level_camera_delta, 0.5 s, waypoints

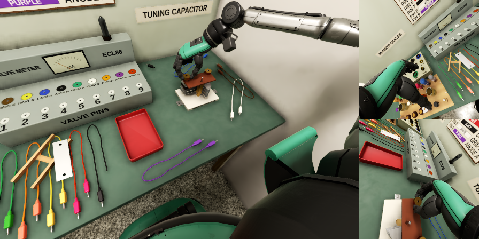R 53 351 444, 0 100 0, -100 0 6, 18, tips 15 31 124, 24 64 125, 6 64 125, -10 43 56, -22 42 51. L -453 185 -27, 0 100 0, 46 0 -89, 96, tips 15 12 123, 21 -106 124, 4 -106 125, -13 -107 122, -28 -104 102. Base. Head -28 47. Camera 1256, 6 82 57, 100 -7 0

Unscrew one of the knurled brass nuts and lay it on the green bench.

R500500500500366500485t501507499i499493498m500494498r500499500l501499500 L499499500500500500500 B500500500
